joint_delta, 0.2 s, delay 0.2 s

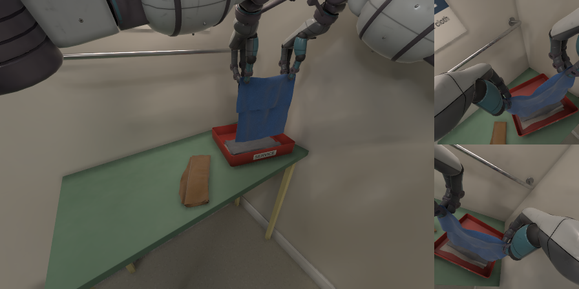R joints 140 64 -73 85 84 -88 20, 802 -470 330, -7 3 -100, 100 4 -7, 1, tips 22 49 152, 29 69 153, 6 72 153. L joints 148 -1 -84 70 78 -87 77, 795 -287 331, -6 -13 -99, -100 -4 6, 1, tips 22 -49 152, 29 -69 153, 6 -72 153. Torso joints 269. Base. Head -17 33. Camera 266 -26 437, 80 -25 -54, -29 -96 0

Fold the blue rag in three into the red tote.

R483518502535498512517499t500502499i500498499m500500500 L488515497540490501524499t500499499i500501500m500500500 B500500500
